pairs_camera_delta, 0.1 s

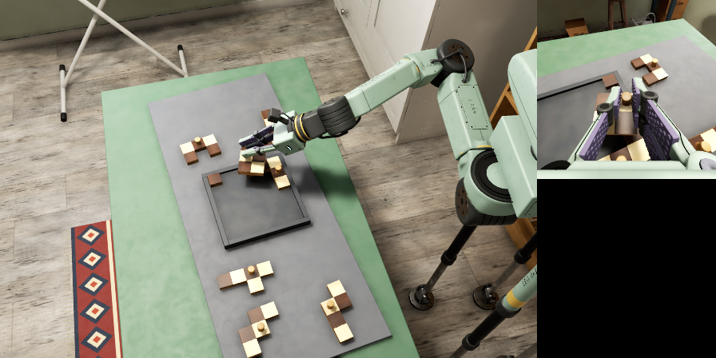R -47 -74 1305, -81 27 53, 8 -83 55, 15. Base. Camera 1163, -1 -55 -83

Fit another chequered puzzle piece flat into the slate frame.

position x=+27 y=+28 z=-19 rotation rx=-0.6 ry=-5.1 rz=-8.6 grip=-14
